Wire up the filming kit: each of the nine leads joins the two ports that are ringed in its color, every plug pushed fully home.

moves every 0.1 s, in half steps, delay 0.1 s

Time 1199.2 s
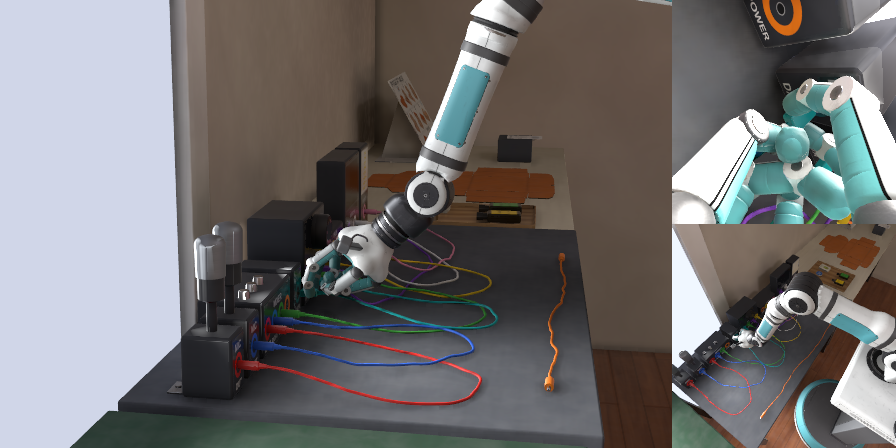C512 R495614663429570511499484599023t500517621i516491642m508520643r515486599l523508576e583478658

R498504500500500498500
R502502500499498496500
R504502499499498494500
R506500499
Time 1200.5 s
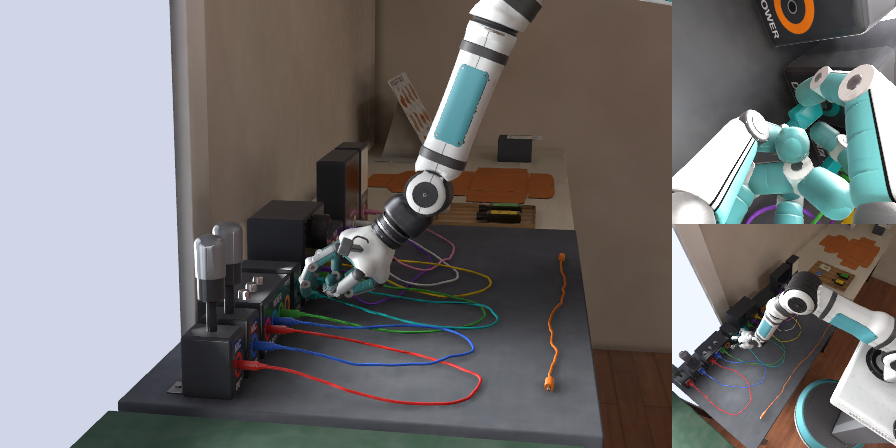C512 R496615663432572510498484599032t500517621i531489643m518529644r515486598l523508576e583478657

Ri503500503m502500503
Ri499501503m500497502
hold
Ri499501501
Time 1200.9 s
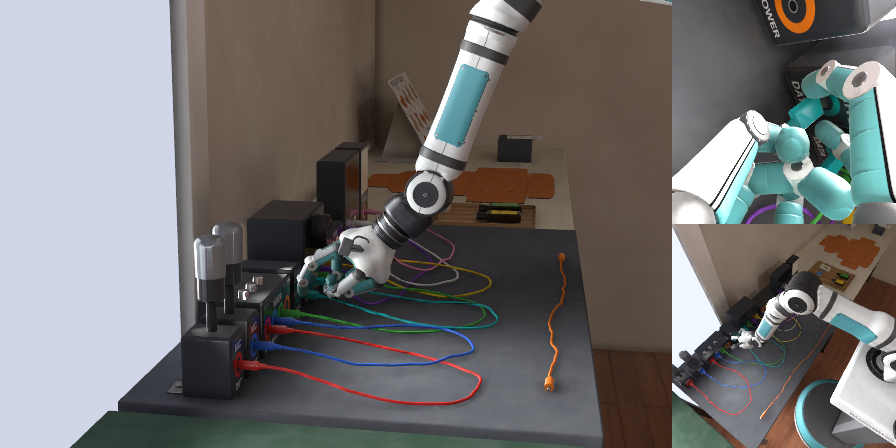C512 R496615663432572510498484599033t500517621i534488646m520529646r515486598l523508576e583478657

hold
hold
R513498502502496500500
R521498502506494501500
R523498502506496501500
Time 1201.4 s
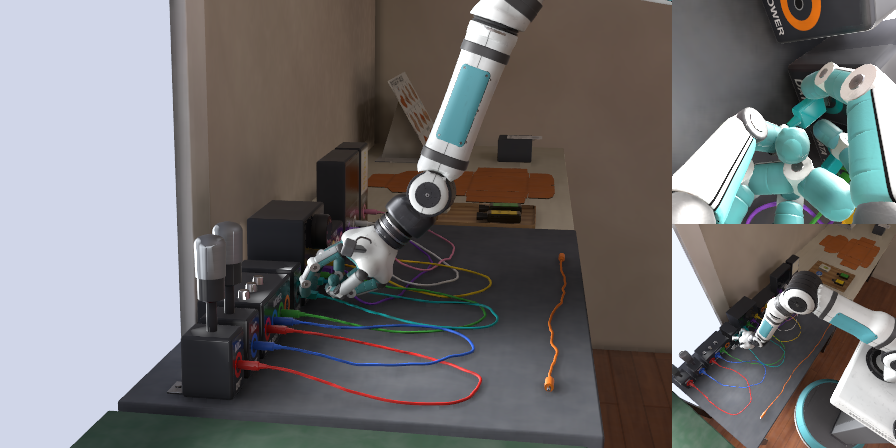C512 R498615663431572510496482598032t500516621i533489646m520528646r515486598l523508576e584477658

R522502500506500501500
R516504501
R510506500504500501500
R504502501
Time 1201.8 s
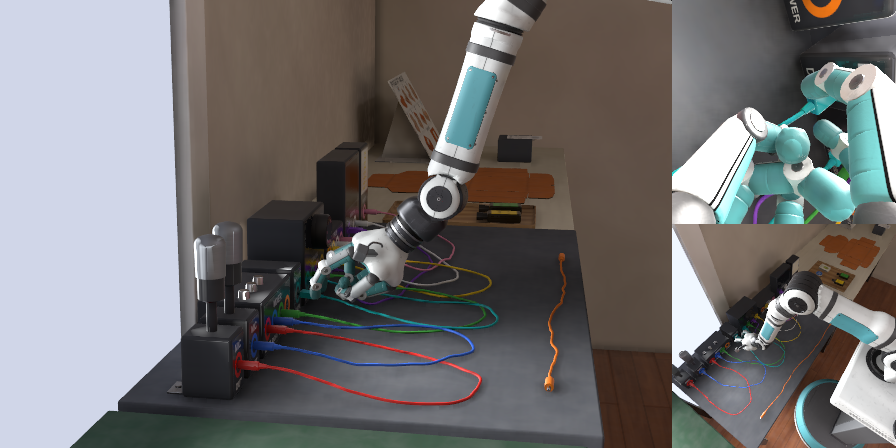C512 R501616663431571513496478598032t500516622i533489646m520528646r515486598l523508576e584477656

hold
hold
Ri490503500m494491501
Ri490503501
Ri489504500m493490500
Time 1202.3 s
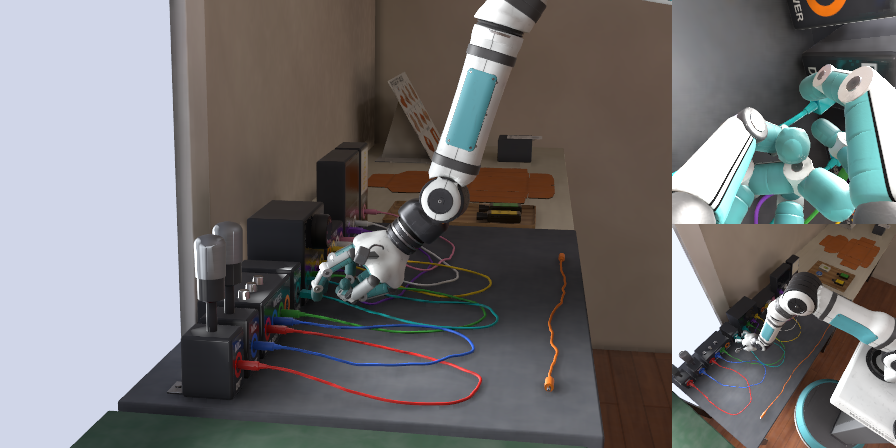C512 R501616663431571513496478597027t500516622i527491647m516523647r516486598l523508576e584477656

Ri492503499
Ri495502499
hold
hold
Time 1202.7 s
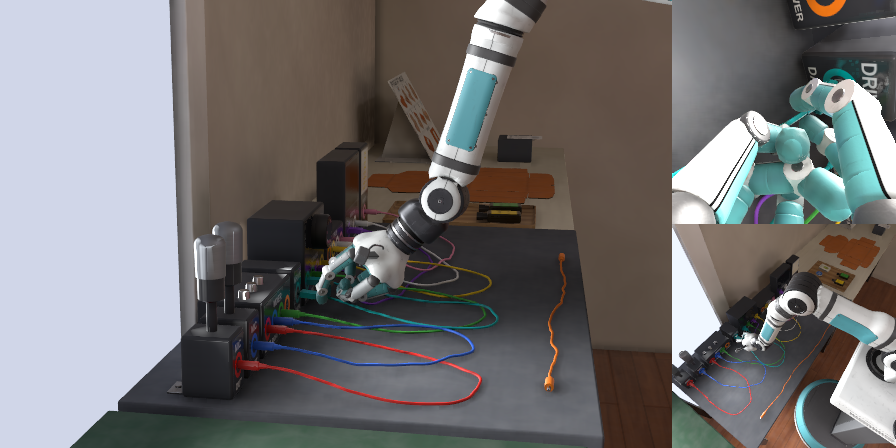C512 R501616663431571513496478597024t500517619i520494646m512517647r515486598l523508576e584477656

hold
hold
R498498502
R494496503
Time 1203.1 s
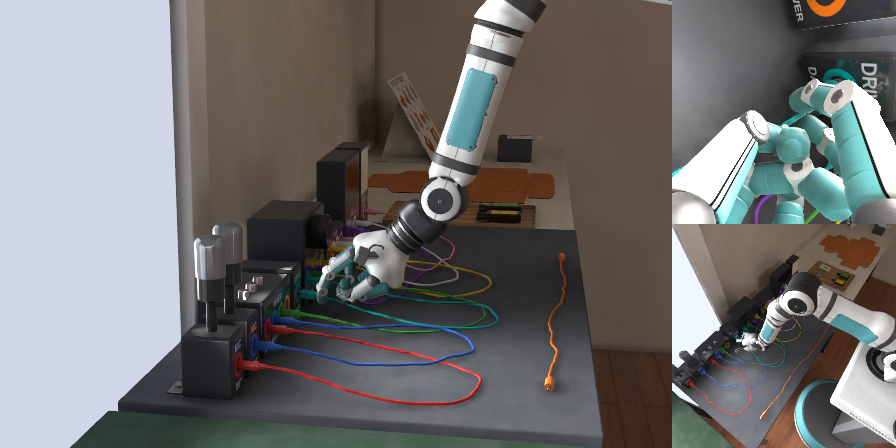C512 R501616663431571513496478597023t500517620i520494646m512517647r516486598l523508576e584477656

R494496503500500502500
R494494503i500500501
R492492501501500504500i502501501m501499500
R493492503i504502502
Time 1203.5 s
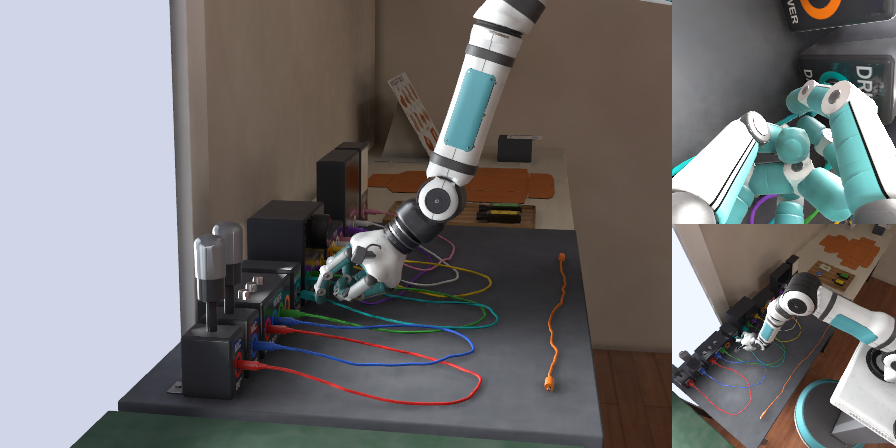C512 R499616663430570513496477597022t500518620i516492646m509516646r516486598l523508576e584478656

R494494503i507504503m505499501
R494494503i510506504m508500503
Ri514508504m511501503
Ri516509504m513501503
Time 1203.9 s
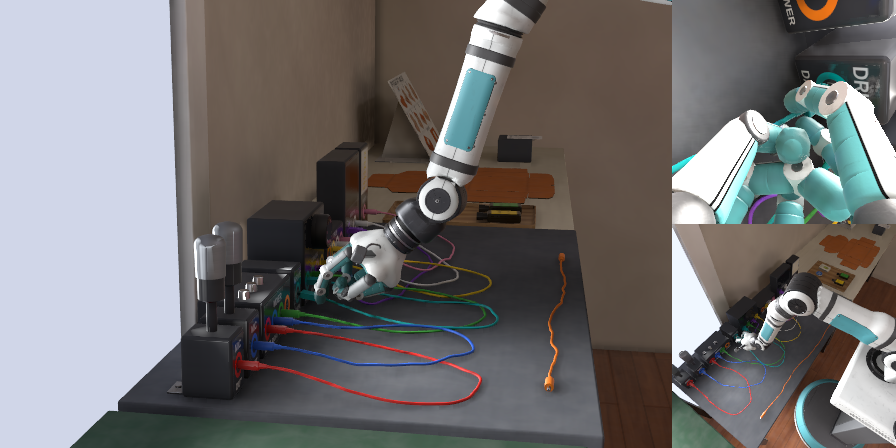C512 R500616663430570513496477597022t500517620i517492647m510516646r516486598l523508576e584478656

hold
hold
hold
R491490504499500506500
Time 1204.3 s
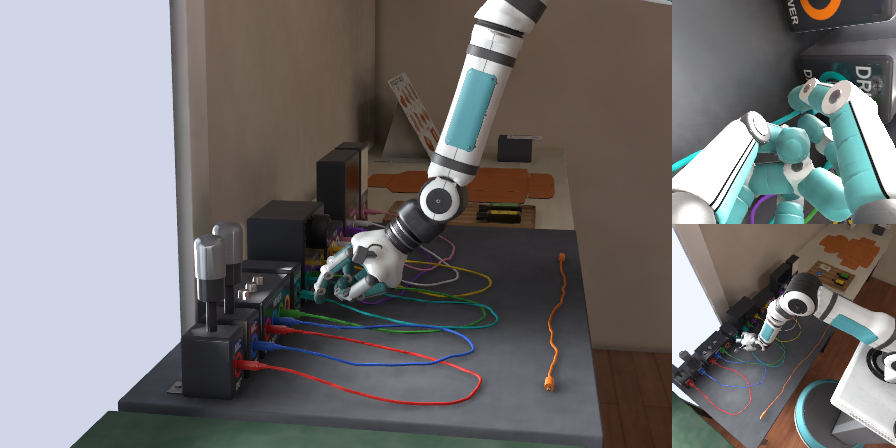C512 R500616663430570513496477597023t500518620i520492647m512516647r516486598l523508576e584478656

R493488503500500508500
R493488503500502508500
R491488504501502508500
hold
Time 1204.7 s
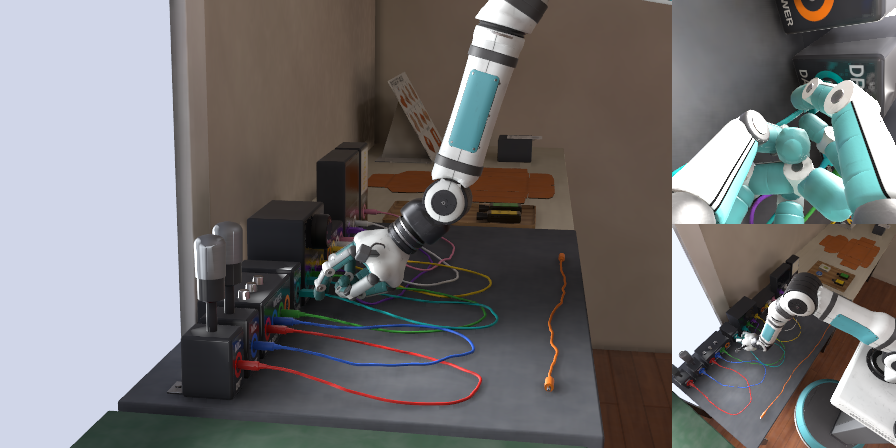C512 R500614663427567514497477597023t500518619i522494648m514515647r516486598l523508576e584478656

R491494504
Ri496498498m496502500
Ri495496498m493504500
Ri494494497m492506500
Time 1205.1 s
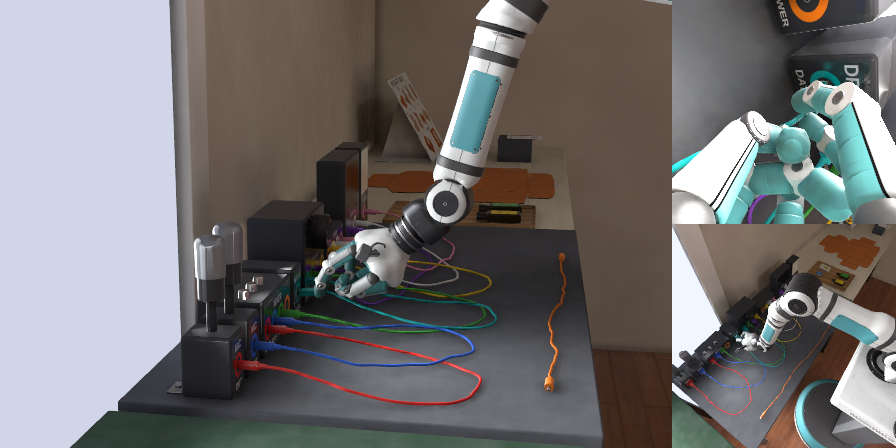C512 R499614663426566514497477597022t500518620i517494645m509515646r516486598l523508576e584478656

Ri498495499m496507501
Ri502498502m502504502
Ri504502502m505498501
Ri505505502m505496500
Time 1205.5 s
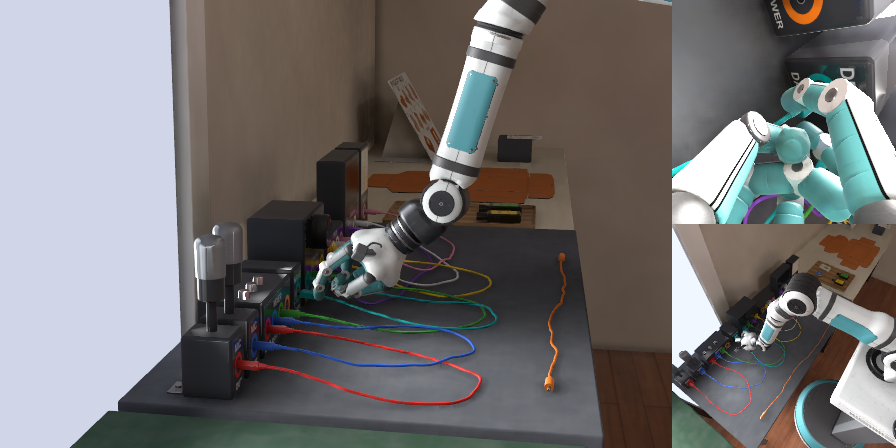C512 R499614663426566514498477597024t500518619i516490645m508520647r516486598l523508576e583478656

Ri508509503m504496500
Ri511511503m502497499
Ri513513503m503495498
Ri514513503m504493498
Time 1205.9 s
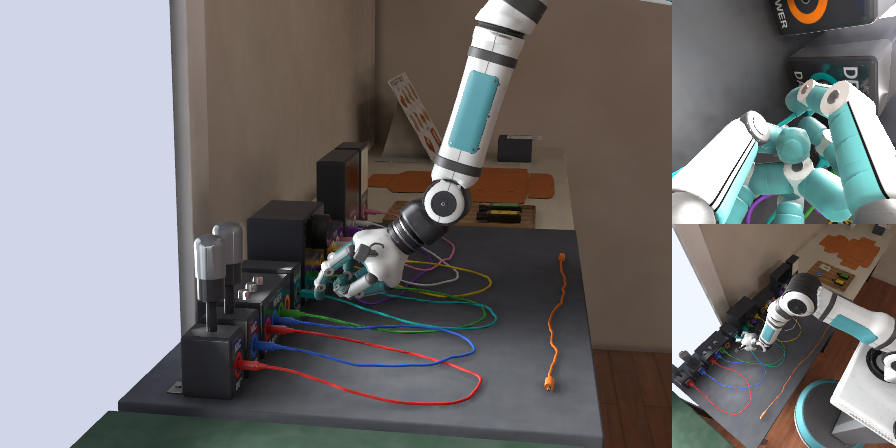C512 R500614663426566514497477597024t500518620i518495646m511517647r516486598l523508575e584478656

Ri514512503m504493498
Ri514509503m504491498
Ri514506503m503490497
hold
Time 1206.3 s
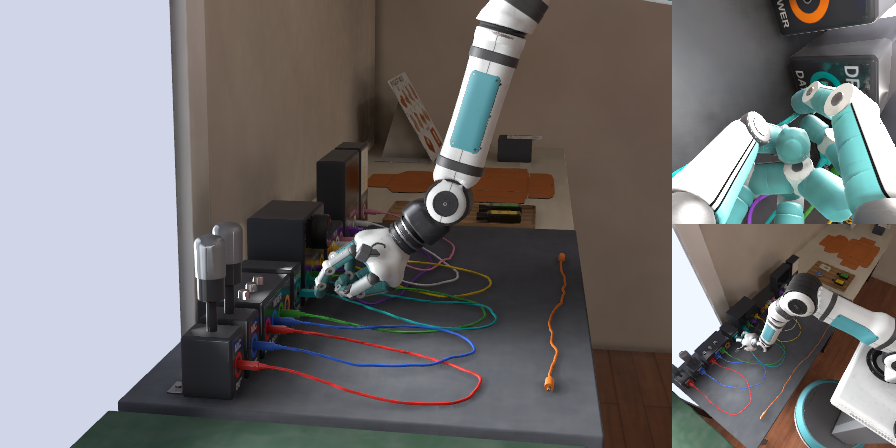C512 R500614663426566514497476597025t500518619i521495647m514517647r516486598l523508576e584478656

hold
R487496507500500502500
R483496507501500504500
R479494508
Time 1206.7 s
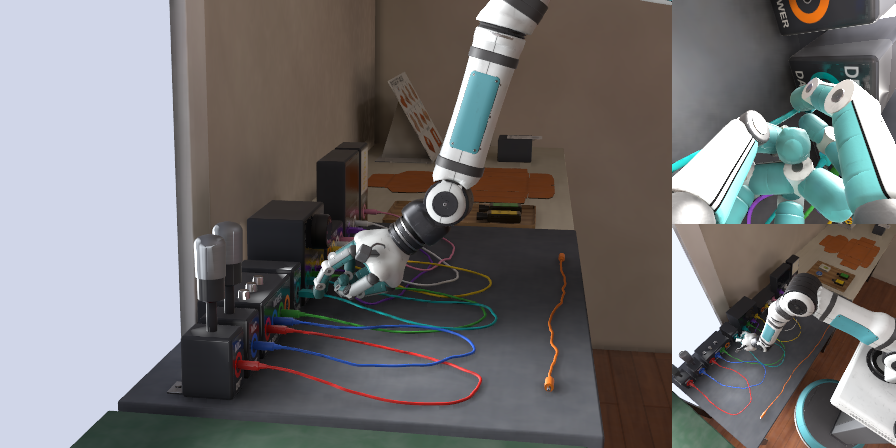C512 R500614663426566514497476597023t500518620i520493647m513515646r516486598l523508575e584478656

R477492508499502504500
R477492508499502504500
R478492510501502504500
R478492510501502504500
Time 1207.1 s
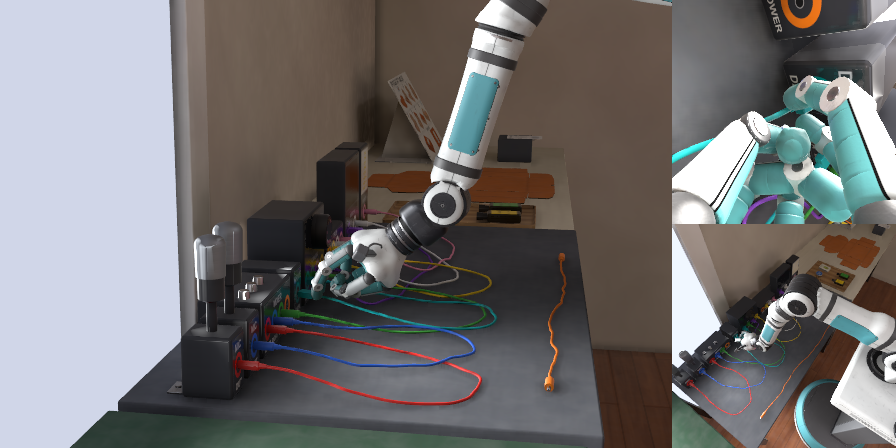C512 R498614663425564514497476597022t500518619i517488645m511513645r516486598l523508575e583479656

R476494511i503507502m501504502
R478494510499502504500i507513503m501507504
Ri512514505m503509505
Ri518511507
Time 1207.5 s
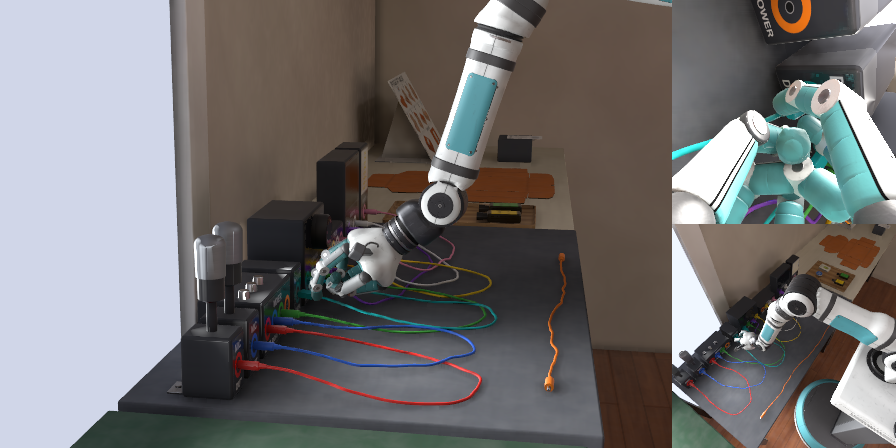C512 R496613663424563513497476597025t500518619i509487643m512519648r516486597l523508575e583479656

Ri524509508m500499499
Ri527508509m499496498
Rm499495498
R486494513i527509508
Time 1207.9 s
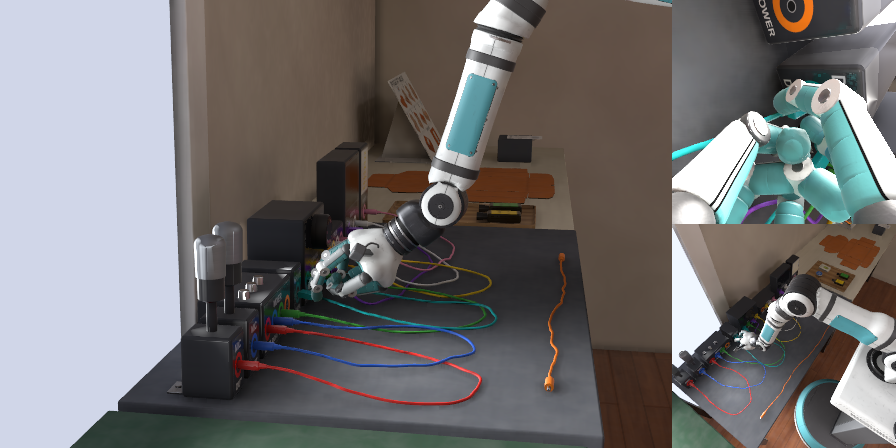C512 R497613663424563513497476597025t500518619i511486643m512518648r516486597l523508575e583479657

R487492517i527509508
R485492519i527508508
R485492517i527508508
R485492515i527508508m500500499
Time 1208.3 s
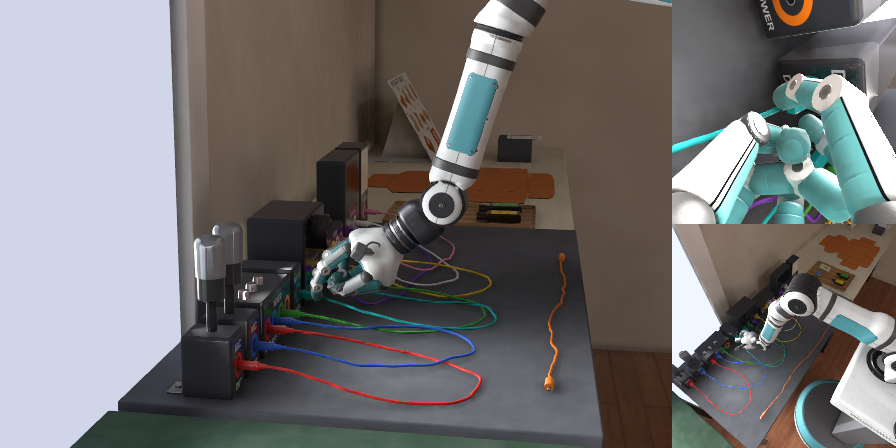C512 R497613664424564513496476597024t500518619i513482644m512517647r516486597l523508575e583479658

hold
Ri525509508
Ri523510508
Ri521510507
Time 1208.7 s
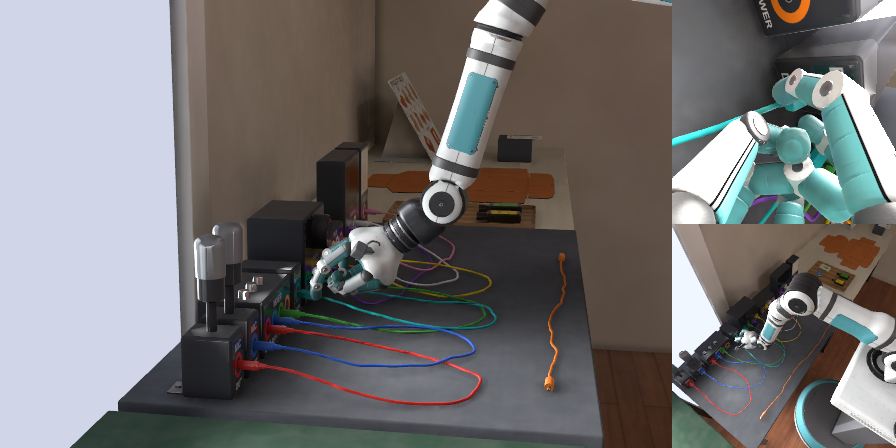C512 R497613665424564513496476597024t500518620i514479644m512517646r516486597l523508575e583479658

Ri519511507
Ri517511507
Ri516512507
Ri515512507
R492496510i515512507
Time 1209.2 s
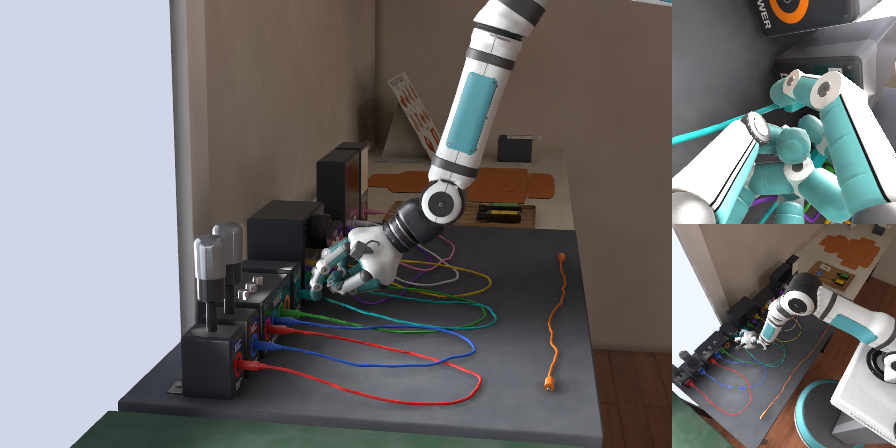C512 R497613665424563513496476597024t500518619i513479644m512517646r516486597l523508575e583479658

R498498509500504500500i517512507
R501500506i518511507
R503500504500504498500i519511507
R504502501i519511506
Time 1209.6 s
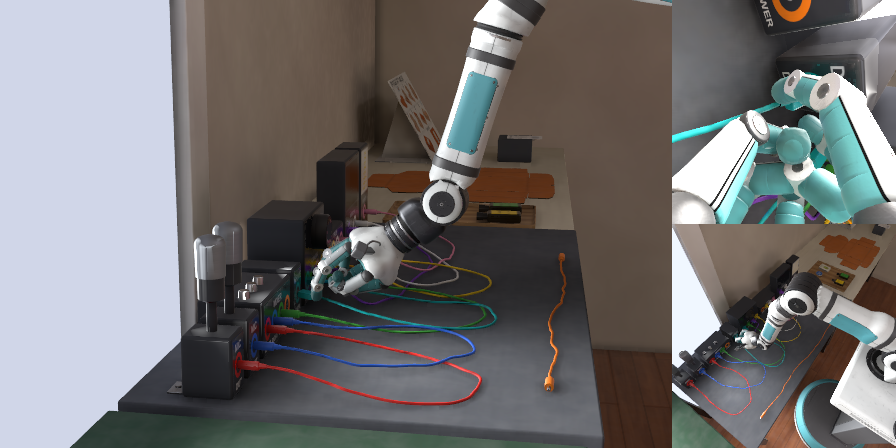C512 R497613665424564513496476597024t500518619i515480646m512517646r516486597l523508575e583479658

R504500499i517512505
R500498500500504500500i514513503
R496496503i509515501
Ri505516499
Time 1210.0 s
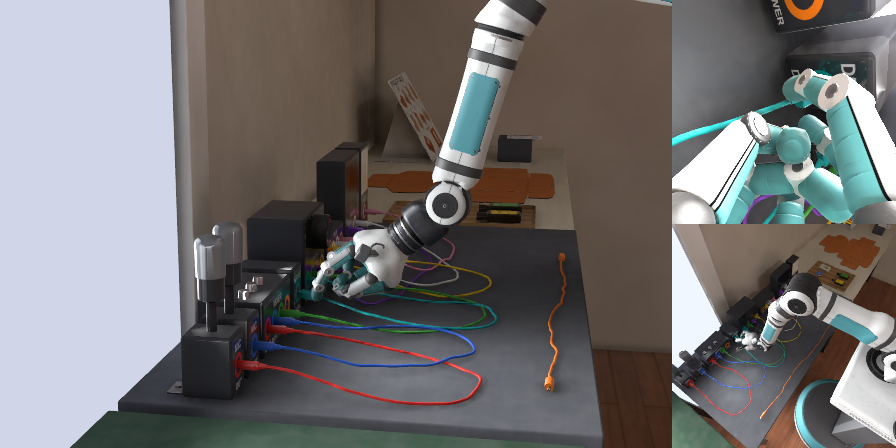C512 R499614664425565514497476597024t500518619i521484648m512517646r516486597l523508575e583478657

Ri502517498
Ri501517498
Ri503516500
R495498505i508513503m501497500
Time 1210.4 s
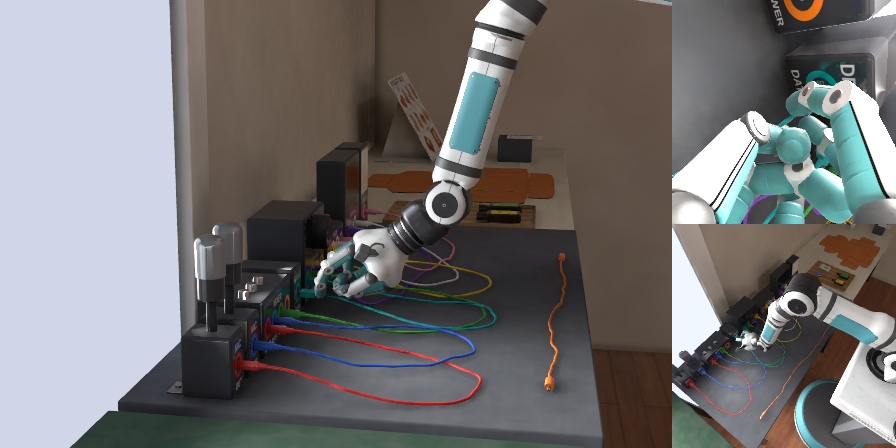C512 R499614664425565514498476597025t500518618i515497644m511519647r516486597l523508575e583478657

Ri510508504m503493500
Ri512493507m504492500
R502500500500500498500i515480508m501496499
R510504498i504484503m499500499
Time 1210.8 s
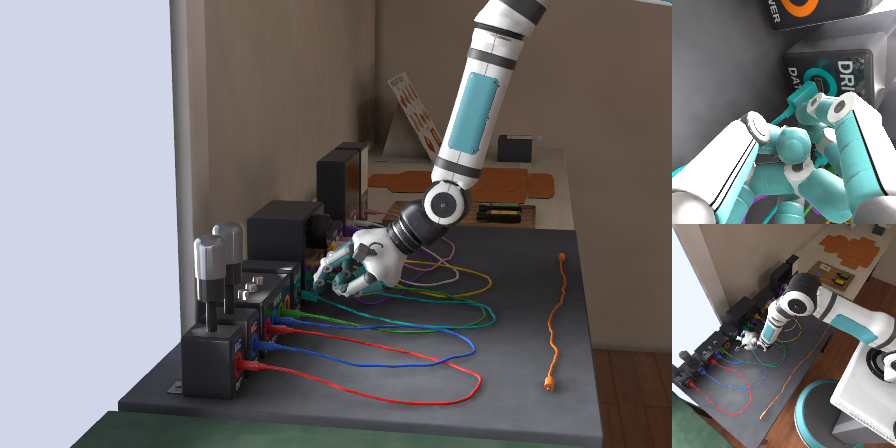C512 R498614664425565515498476597024t500518619i521504647m513516648r516486597l523508575e583478657

R514502497500500498500i496494499
R511504496499500496500i493503497
R507508497497500494500i494504497
R506512497m500501500
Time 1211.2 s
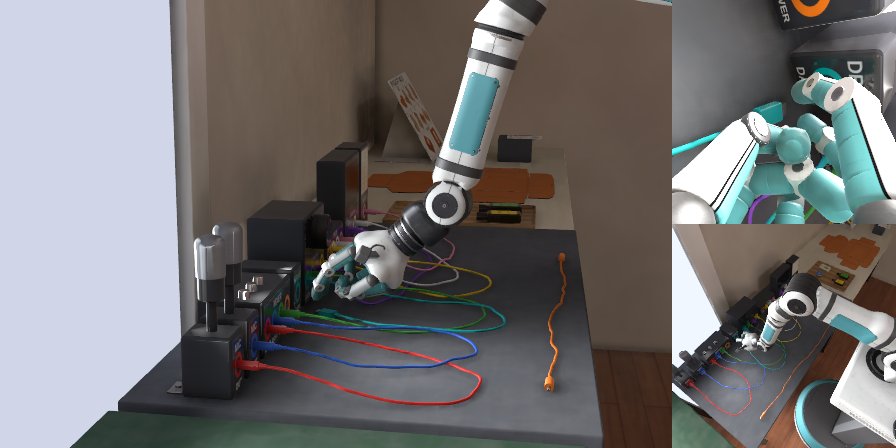C512 R500615663427567514497477597024t500518618i522492648m512515647r516486597l523508575e583478656

R504508499500500498500
hold
hold
Rm498499500
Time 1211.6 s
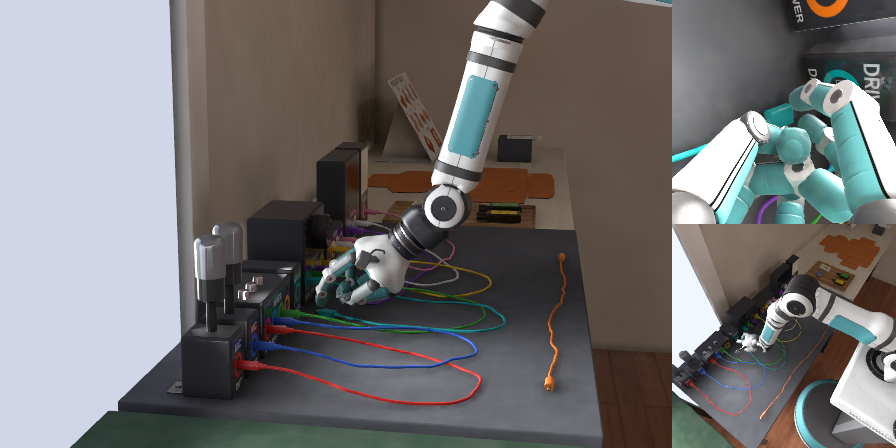C512 R501617663428568514497477597024t500518619i520493647m512516647r516486597l523508575e583479656

Ri493503500m496495500
hold
hold
hold
hold
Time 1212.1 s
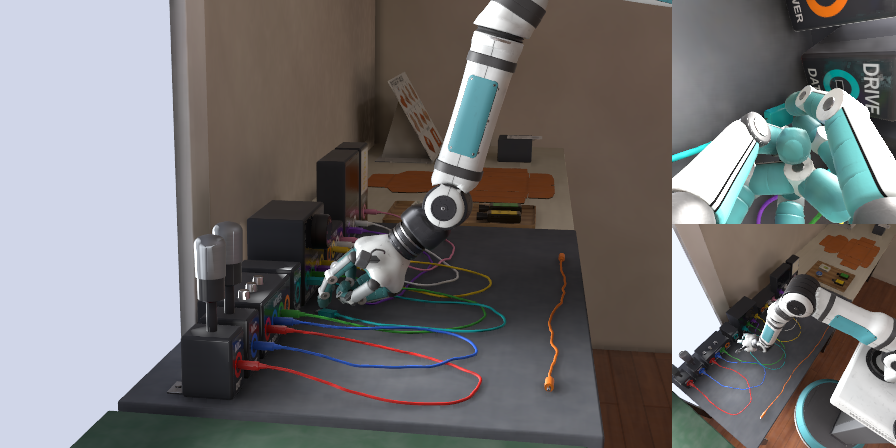C512 R501617663428568514497477597020t500518619i514496647m509512647r516486597l523508575e583479656

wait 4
R498494502
R493490503
R493490503
R494492503
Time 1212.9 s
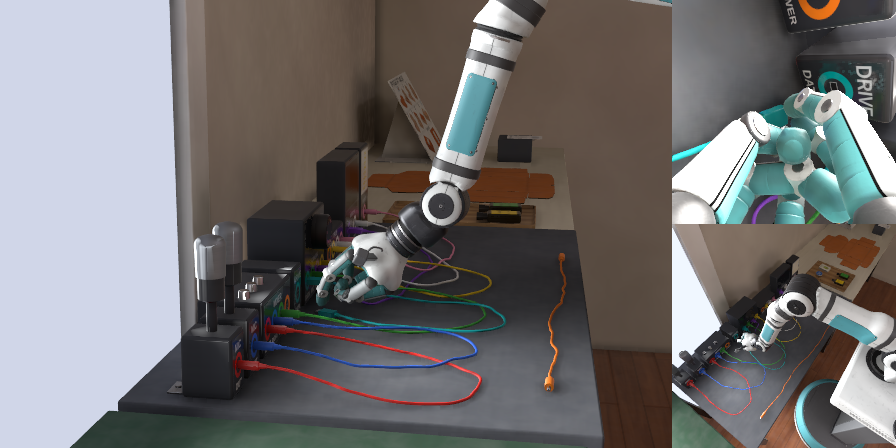C512 R499616663428568514497477597020t500518619i513496647m508511647r516486597l523508575e583479656

R494494503
R494494503500500502500
hold
R500496500
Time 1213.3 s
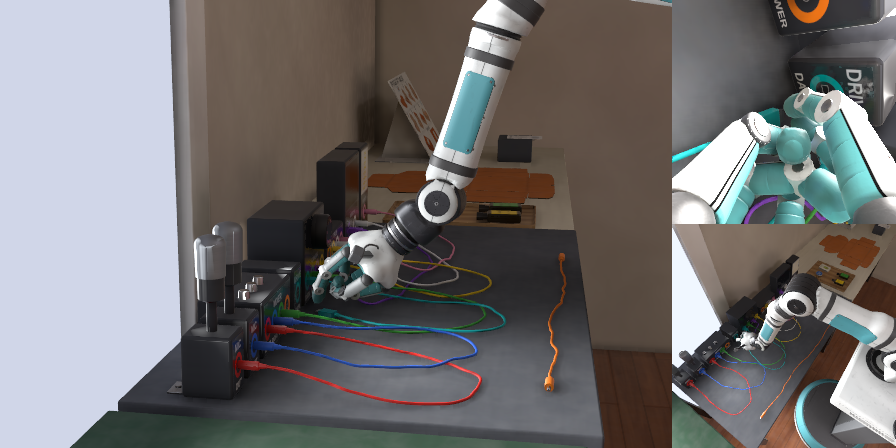C512 R498615663428568514497477597020t500519618i513496647m508511647r516486597l523508575e583479656

hold
hold
R506498499500504498500
R510496498500508498500
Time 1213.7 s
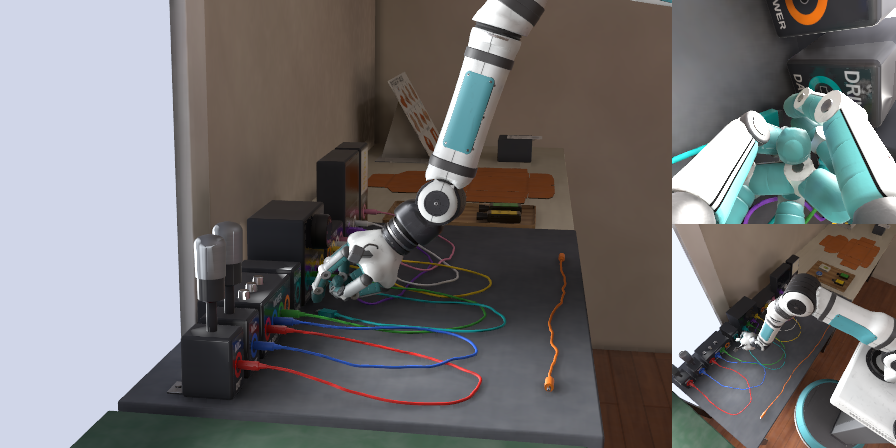C512 R498615663428568514498477597020t500518619i513496647m508511647r516486597l523508575e583479656

R513494493499514496500
R515494493497520494500
R517494491497522494500
R517494491499522494500
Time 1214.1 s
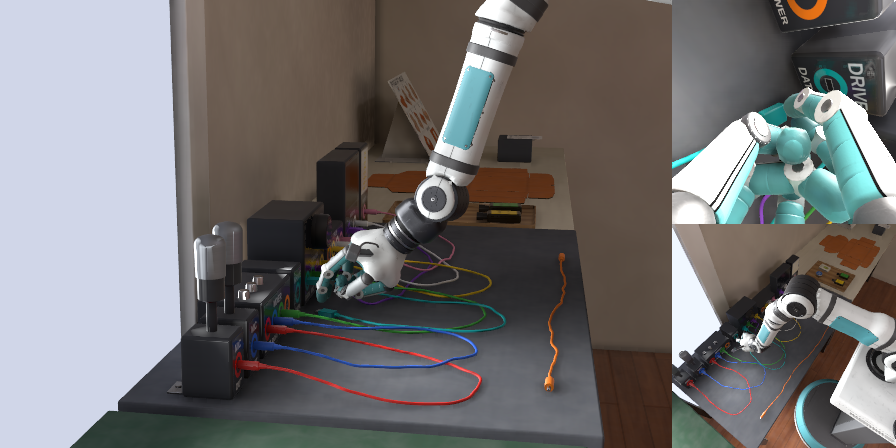C512 R500614662432570521508478597020t500519618i513496647m508511647r516486597l523508575e584477653

R515494493499518494500
R511496496497512496500
R508498499500506498500
R504498499500502498500
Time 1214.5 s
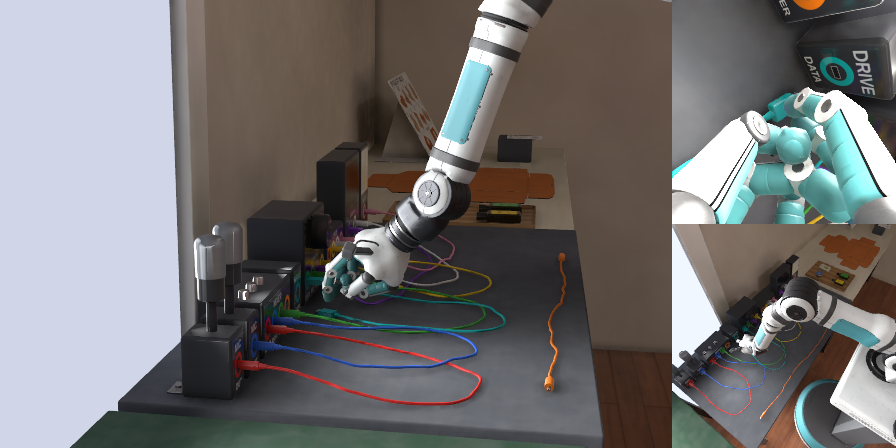C512 R503614660438573528519479596020t500518618i513496647m508511647r516486597l523508575e585476649

hold
hold
Rt500497506i510497500m506508500r495498510
Rt500481521r493502515
Rt500480514i510497499m506508499r492502515
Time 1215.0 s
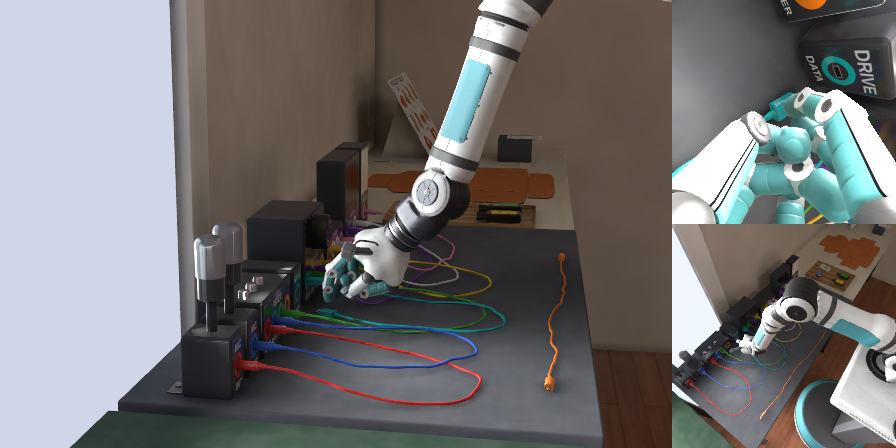C512 R503614660438573528519479596020t500518621i515495647m509513646r516486599l523507576e585475648

Rt500480510i510496499m507509499r494503513
Rt500481506i512496500m508510500r497502509
Rt500484505i511496501m507510502r499502508
Rt500491501m504506501r499502507
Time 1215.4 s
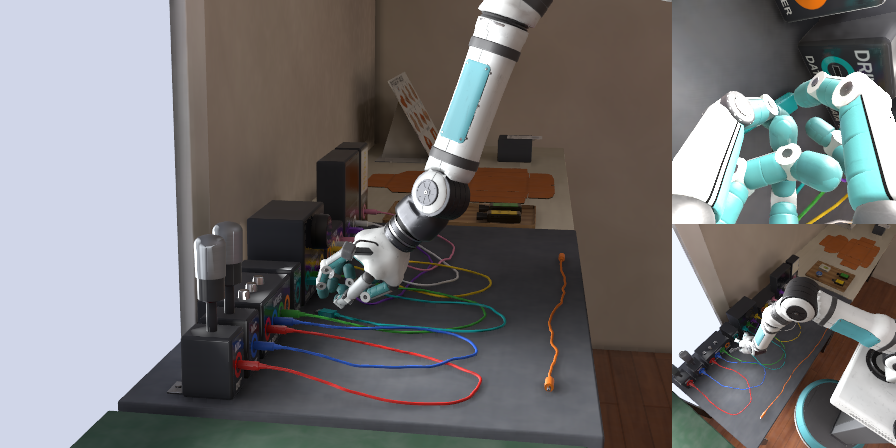C512 R503614660438573528519479596021t500489640i530490646m519525646r508489619l521507591e585475648

Rr499503507
Rt500497501r498503507
Rt500492506r498503506
Rt500493506
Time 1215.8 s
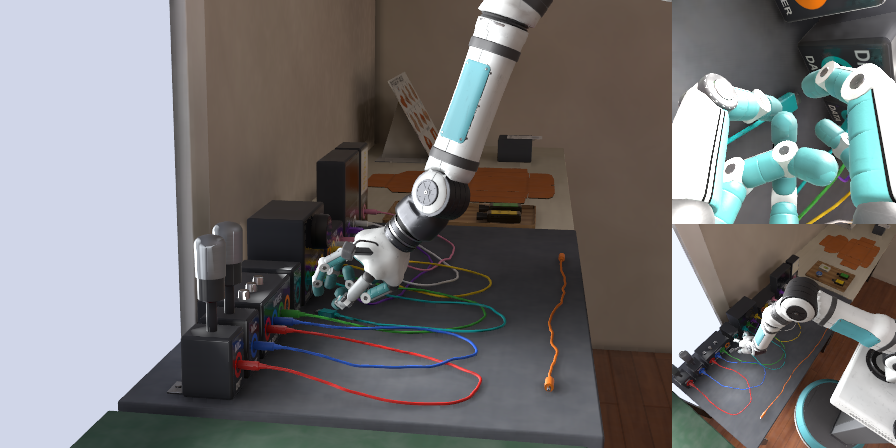C512 R503614660438573528519479596027t500483640i534489647m521529647r506492627l520507593e585475648

Rt500495504
Rt500506501r504495490
Rt500522495r507490485
Rt500530483r507490484
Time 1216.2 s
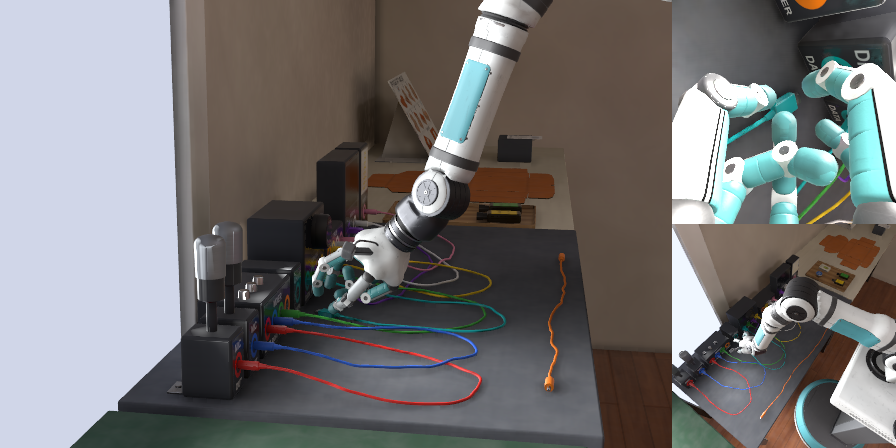C512 R503614660438573528519479596030t500477646i535489647m521529646r506492629l520507593e585475648

Rt500533472r505493486
Rt500529469r503495488
Rt500524472r500495489
Rt500522473r499494488
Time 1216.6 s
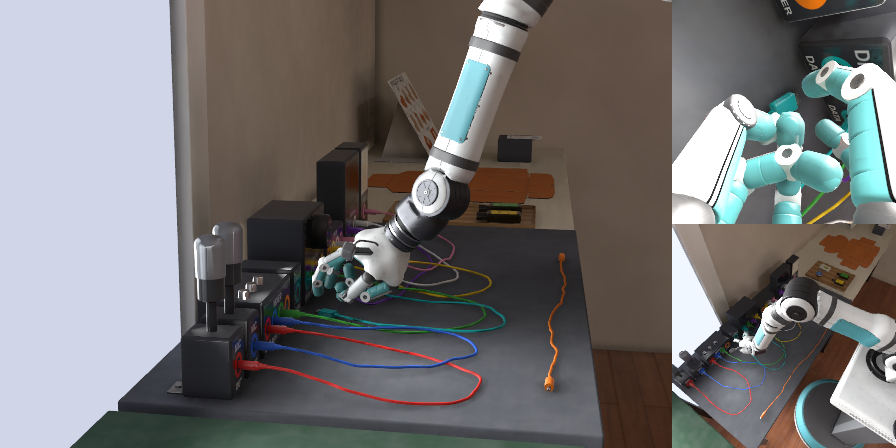C512 R503614660438573528519479596024t500505632i535489647m521529646r514489614l522507588e585475648

Rt500522473r499493487
Rt500520470r499492486
Rr499493486
Rt500517474r499493486
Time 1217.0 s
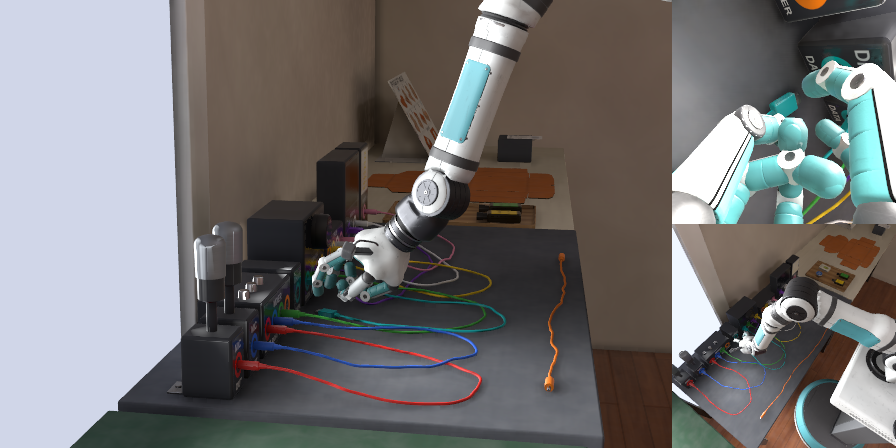C512 R503614660438573528519479596027t500511628i535489647m521529646r514490609l521508585e585475648

Rt500517474r499493486
Rt500517473r499493485
Rt500517472
R505502503500504498500r499492485
R507508505497508494500
R509514504494510489500t500517472
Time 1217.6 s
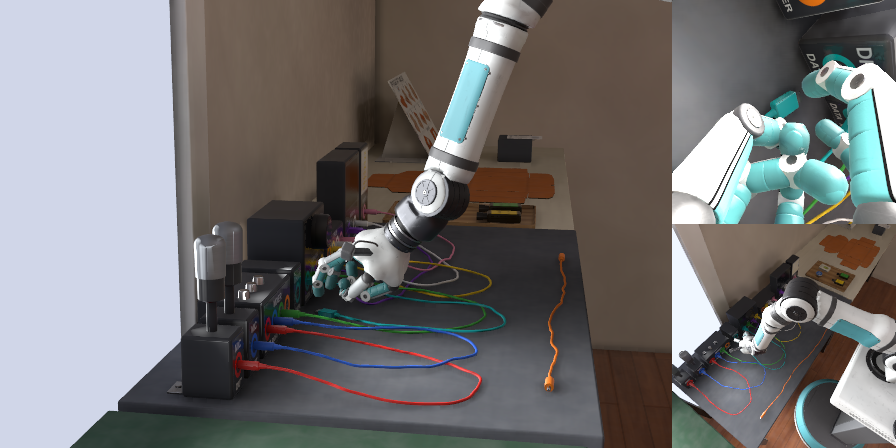C512 R504615661440575529521479596027t500511628i535489647m521529646r514491607l521508584e585476648

R509518504493512487500
R507520503494510491500
R506522501497506494500
R504522501
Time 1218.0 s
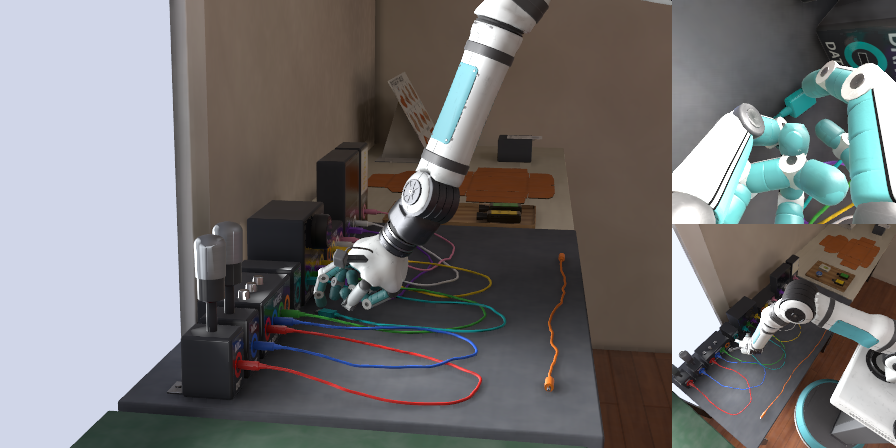C512 R505620661448580530527481595027t500511628i535489647m521529646r514491607l521508583e584479648

R504518501
R502508502
R502502502
hold
